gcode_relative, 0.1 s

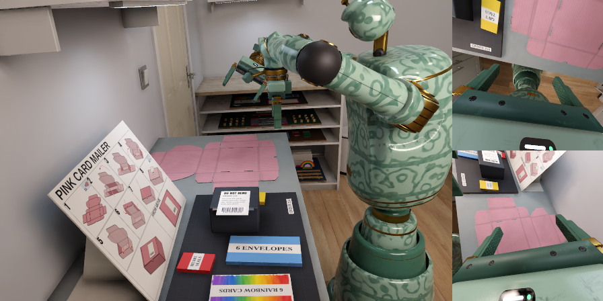R 517 -104 258, 47 65 -59, 85 -15 51, 110. L 404 84 210, 0 0 -100, 0 -100 0, 110. Base. Camera 463 1157 546, 9 -92 -37, -100 -7 -7

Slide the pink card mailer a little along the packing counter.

T1 G91 G1 X-10.0 Y-4.7 Z-12.2 A-1.2 B9.5 C-5.1 S110.0
